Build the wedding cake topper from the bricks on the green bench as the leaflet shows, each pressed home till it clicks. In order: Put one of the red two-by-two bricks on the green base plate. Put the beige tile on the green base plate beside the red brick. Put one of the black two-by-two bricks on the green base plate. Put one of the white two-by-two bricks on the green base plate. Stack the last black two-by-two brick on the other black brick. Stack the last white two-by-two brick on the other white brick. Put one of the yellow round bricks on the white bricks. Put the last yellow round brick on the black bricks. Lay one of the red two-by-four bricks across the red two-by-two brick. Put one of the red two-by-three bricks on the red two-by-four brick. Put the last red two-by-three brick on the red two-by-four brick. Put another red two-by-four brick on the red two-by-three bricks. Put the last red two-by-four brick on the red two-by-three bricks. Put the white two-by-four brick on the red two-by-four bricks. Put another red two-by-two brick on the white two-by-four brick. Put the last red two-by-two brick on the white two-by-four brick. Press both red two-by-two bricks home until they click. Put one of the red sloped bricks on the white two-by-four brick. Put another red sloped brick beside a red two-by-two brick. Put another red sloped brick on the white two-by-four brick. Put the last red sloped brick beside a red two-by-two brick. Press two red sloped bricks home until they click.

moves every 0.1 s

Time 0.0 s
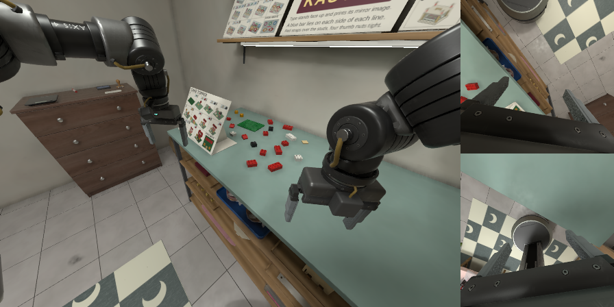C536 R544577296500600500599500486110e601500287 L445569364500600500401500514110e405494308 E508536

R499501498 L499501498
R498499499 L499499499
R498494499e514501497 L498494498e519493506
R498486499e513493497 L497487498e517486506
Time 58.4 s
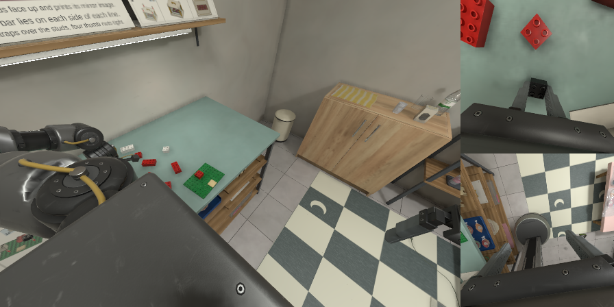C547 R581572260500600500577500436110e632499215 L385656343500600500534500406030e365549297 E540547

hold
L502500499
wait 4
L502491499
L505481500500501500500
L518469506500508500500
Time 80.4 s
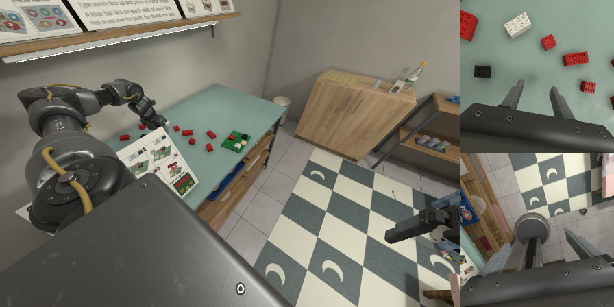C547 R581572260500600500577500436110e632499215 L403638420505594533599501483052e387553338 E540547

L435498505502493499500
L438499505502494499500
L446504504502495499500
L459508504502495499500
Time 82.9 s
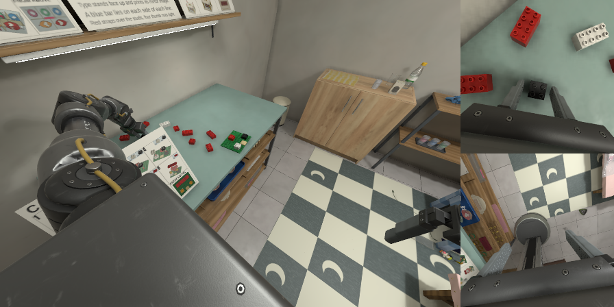C547 R581572260500600500577500436110e632499215 L370654427502593537600499496052e395560344 E540547

hold
hold
L503496496500499500460
L503496496500499500460
L504496496500499500460
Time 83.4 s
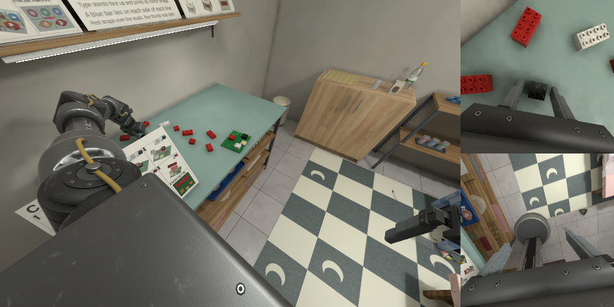C547 R581572260500600500577500436110e632499215 L370654428502593537600499497050e396560345 E540547

L504497495501499500460
L504497495501499500464
hold
hold
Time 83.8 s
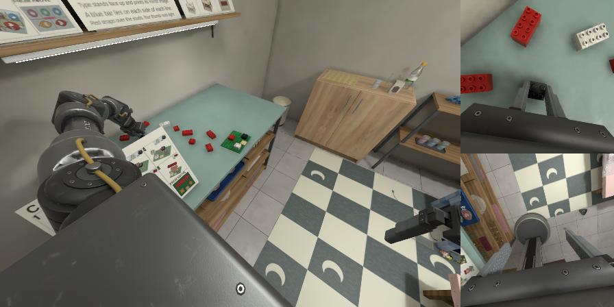C547 R581572260500600500577500436110e632499215 L370654427502593538600499497030e395560344 E540547

hold
hold
hold
L504488496
L507479494
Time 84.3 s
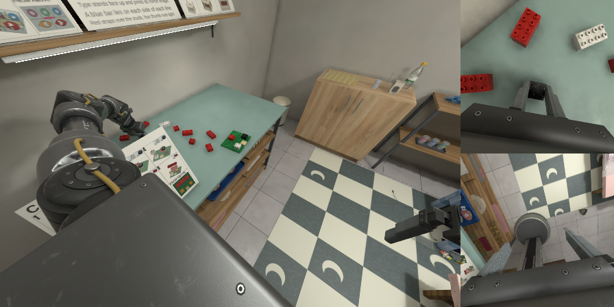C547 R581572260500600500577500436110e632499215 L370652427502593538600500497030e395559344 E540547

L521467492500501500500
L539463491499503500500
L557472493499504500500
L567487496498505499500
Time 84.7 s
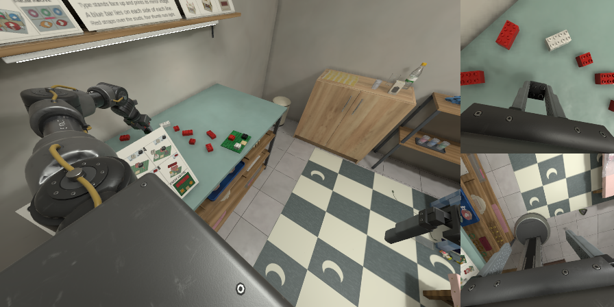C547 R581572260500600500577500436110e632499215 L386640426503593538600500493030e388553339 E540547

L571499499498506499500
L572500501499507500500
L572500500499507500500e523501522
L572498499500506500500e526500524
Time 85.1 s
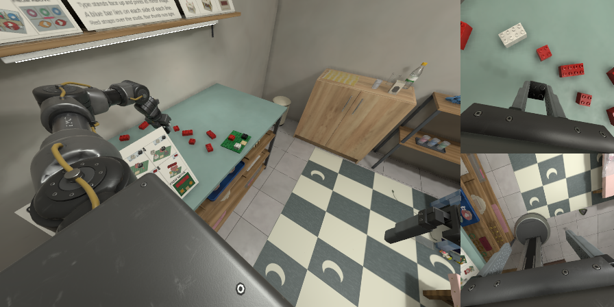C547 R581572260500600500577500436110e632499215 L410640426506593536599500484030e392553342 E540547

L570498499500506500500e528499525
L571499499499506500500
L571499500499506499500
L570499500499506499500
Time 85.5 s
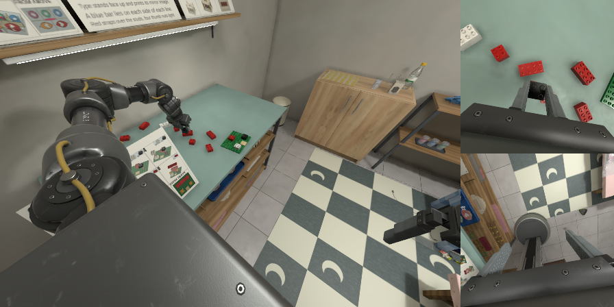C547 R581573260500600500577500436110e632500215 L440640427509593535597500476030e403553351 E540547

L570499499500507500500
L570499499500507500500
L570498499500506500500e544500522
L570498500500506500500
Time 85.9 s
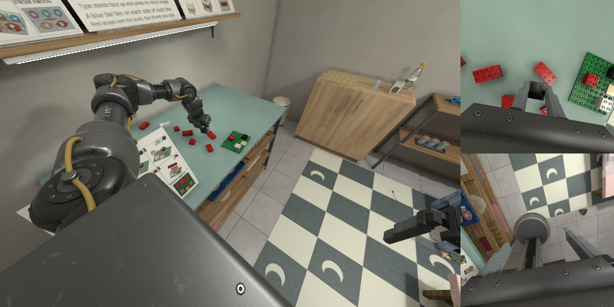C547 R581573260500600500577500436110e632500215 L467640427512593534594500467030e418553360 E540547

L571498500500506500500
L571499500500506500500
L570499500501506500500
L569499499501506500500
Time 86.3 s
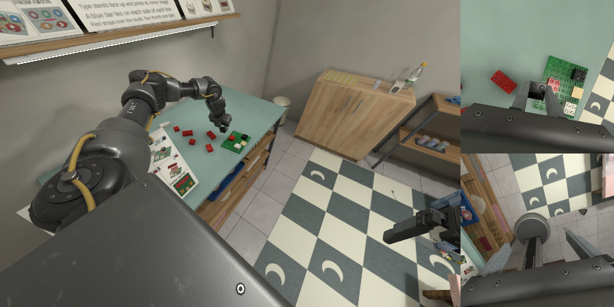C547 R581573260500600500577500436110e632500215 L495639428515593534591500459030e439553366 E540547

L569500499501506500500
L569501500500506499500
L557507501500505499500
L542513501501504500500
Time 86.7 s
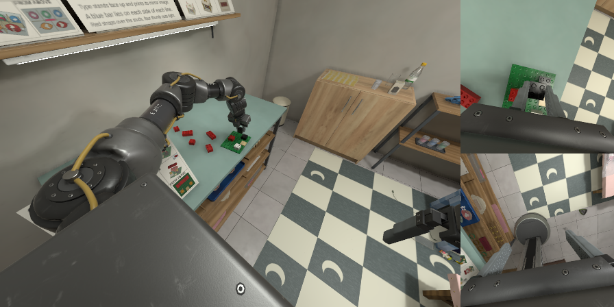C547 R581573260500600500577500436110e632500215 L517640429518593532588499453030e462555368 E540547

L525517501
L512516501
L503511500
hold
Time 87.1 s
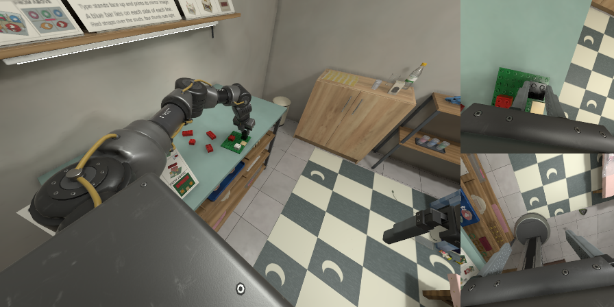C547 R581573260500600500577500436110e632500215 L524646429518593533587500451030e470559366 E540547

hold
hold
hold
L500500498
L500500497
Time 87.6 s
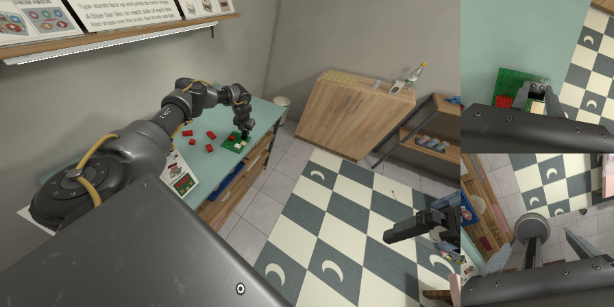C547 R581573260500600500577500436110e632500215 L524646429518593533587500451030e470559367 E540547

L500500497
hold
hold
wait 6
L501502498499500500500
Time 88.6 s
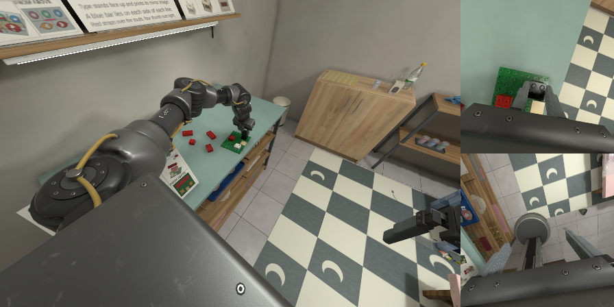C547 R581573260500600500577500436110e632500215 L524646429518593533587500451030e470559367 E540547

L500504499499500499500
L500506499
L500506499
L501505498
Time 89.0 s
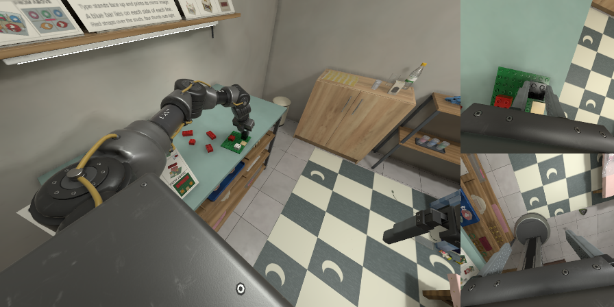C547 R581573260500600500577500436110e632500215 L524647429519593532587499451030e470560367 E540547

L501505498
L500507498
L500508499499500501500
L500510499
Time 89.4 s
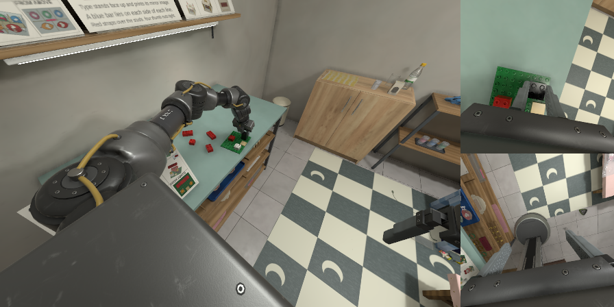C547 R581573260500600500577500436110e632500216 L524648430519593532587499451030e470561367 E540547

L499512499
L499512499
hold
hold
hold
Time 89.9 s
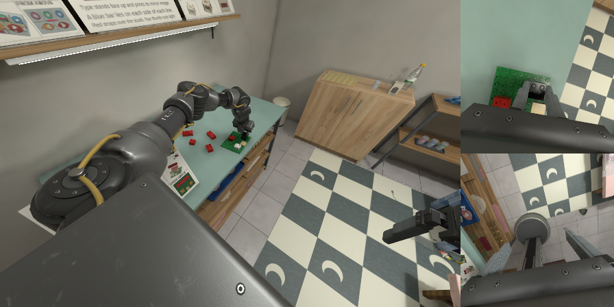C547 R581573260500600500577500436110e632500216 L524649430519593532587499451030e471562367 E540547

L500505498
L501502498500500500510
L501501498
hold
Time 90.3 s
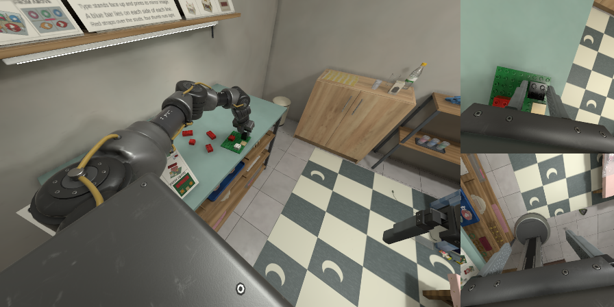C547 R581573260500600500577500436110e632500215 L523649429519593532587499451039e470561366 E540547

L501500498
L501498497
L500490497
L496482496499500500512
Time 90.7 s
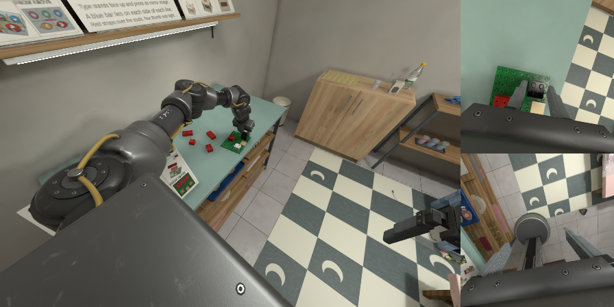C547 R581573260500600500577500436110e632500215 L523647429519593532587499451047e470561367 E540547

L483474495496499499500
L468472493493497499500
L450482491491493498500
L438495489490490497500e442494499
